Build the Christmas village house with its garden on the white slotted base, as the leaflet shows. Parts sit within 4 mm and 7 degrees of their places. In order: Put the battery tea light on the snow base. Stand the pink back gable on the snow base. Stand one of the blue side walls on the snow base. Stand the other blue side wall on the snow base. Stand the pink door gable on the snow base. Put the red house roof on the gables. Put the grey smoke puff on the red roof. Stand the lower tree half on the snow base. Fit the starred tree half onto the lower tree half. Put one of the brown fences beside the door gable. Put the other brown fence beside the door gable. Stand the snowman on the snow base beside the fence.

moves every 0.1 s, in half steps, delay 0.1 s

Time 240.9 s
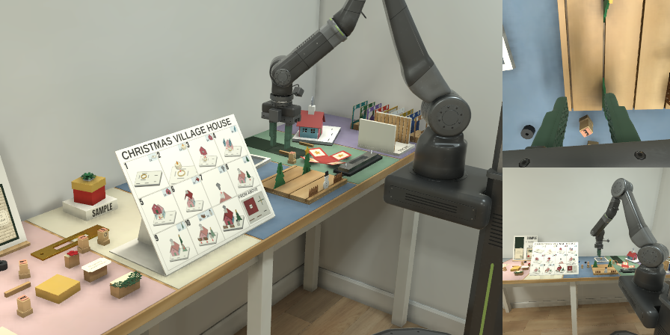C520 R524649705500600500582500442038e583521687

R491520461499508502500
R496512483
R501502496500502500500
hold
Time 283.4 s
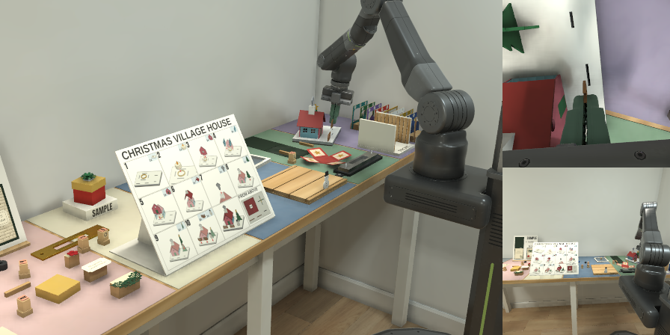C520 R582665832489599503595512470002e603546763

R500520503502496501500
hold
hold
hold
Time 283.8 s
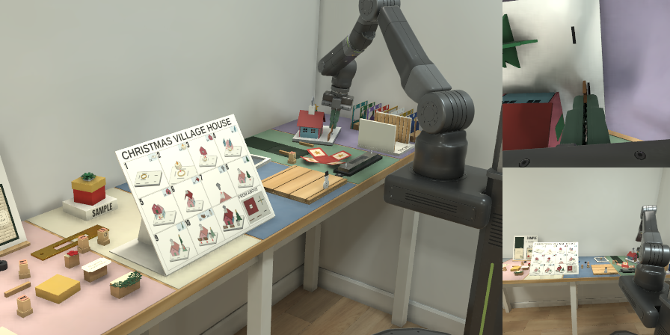C520 R582669833488599503595512472002e603548765

hold
hold
R498496496
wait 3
R503508497
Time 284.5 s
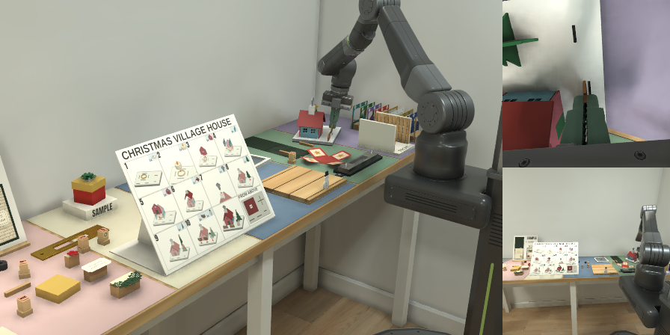C520 R582669833488599503595512472002e603547764

R504514495501500498500
R503512497
R503506497
R505504497
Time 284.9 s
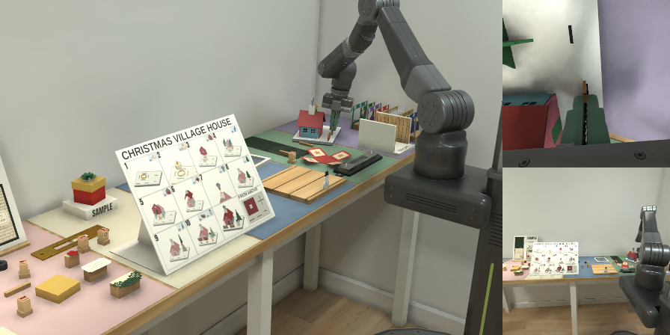C520 R582671833489599504595512472002e603548765

R507504495500500497500
R504506495498500490500
R500506497495500485500
R497512497495500485500
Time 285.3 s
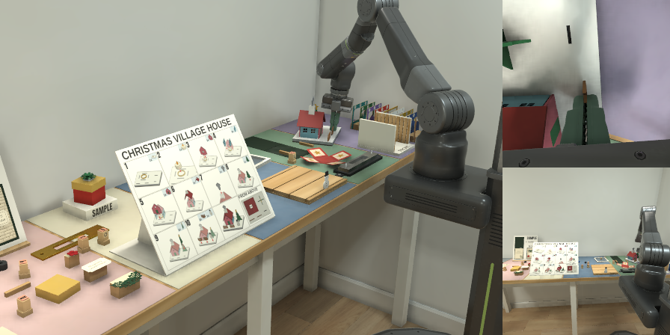C520 R582672833493600503596508472002e602549765

R496510499498500487500
hold
R498500499
R498500499500502500500
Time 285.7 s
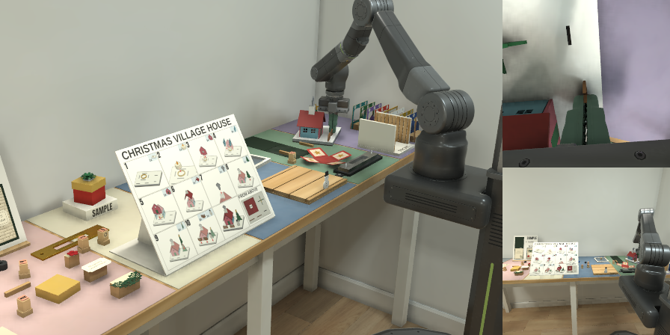C520 R582673833500600500596500472002e599552766

hold
hold
R498500499502500501514
hold
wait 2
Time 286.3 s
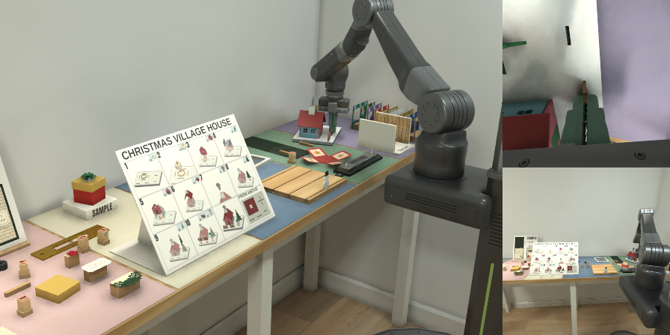C520 R582673833500600500596500471002e599552766

hold
hold
hold
hold
hold
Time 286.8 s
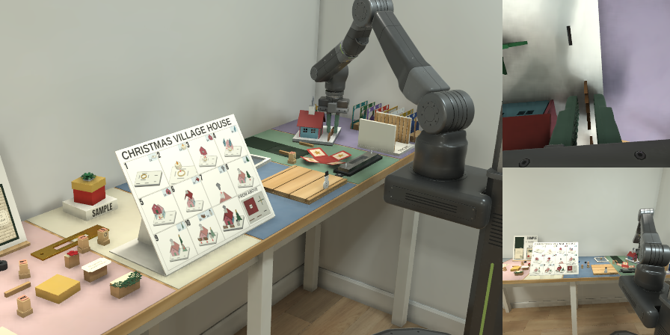C520 R582674833500600501596500471016e598552766

R500478497
R501452496
R501422493
R499404489498504499500
R496406478498506499500
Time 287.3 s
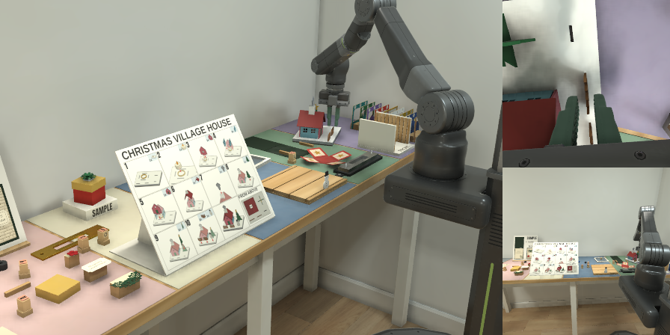C520 R582661832500600501596500471016e601544760

R493424465500506500500
R492452448500506500500
R491476434500506500506
R485494416500506500500
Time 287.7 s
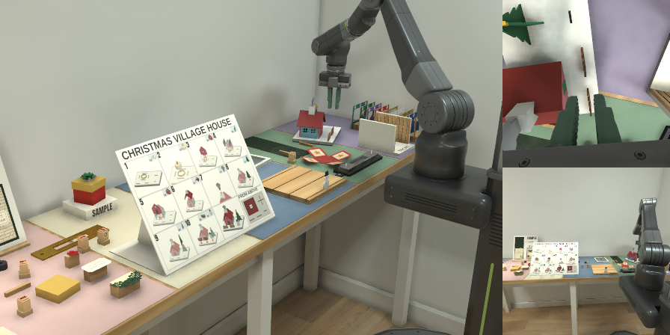C520 R580648826500600500594500467016e603536753

R483502398500508500511
R481504388500508500500
R481506388500508500514
R482506389499506502500
